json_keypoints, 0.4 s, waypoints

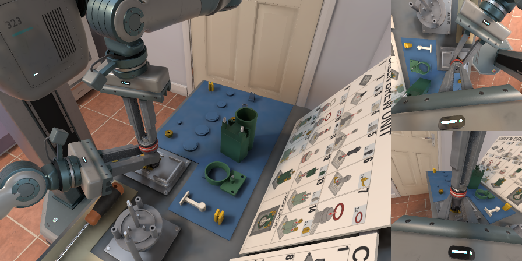R 486 -80 55, 40 85 -34, 91 -42 0, 29. L 487 -79 117, 0 0 -100, -98 -22 0, 18. Camera 808 -386 538, -38 61 -70, 87 49 -4
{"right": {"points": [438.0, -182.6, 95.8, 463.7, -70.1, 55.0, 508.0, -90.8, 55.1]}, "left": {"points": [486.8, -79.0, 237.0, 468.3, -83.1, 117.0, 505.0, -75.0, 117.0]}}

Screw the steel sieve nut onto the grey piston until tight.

{"right": {"points": [438.6, -182.7, 95.6, 456.9, -66.9, 55.0, 514.3, -93.2, 55.1]}, "left": {"points": [486.7, -78.9, 237.0, 460.7, -84.3, 117.1, 512.1, -73.4, 117.0]}}
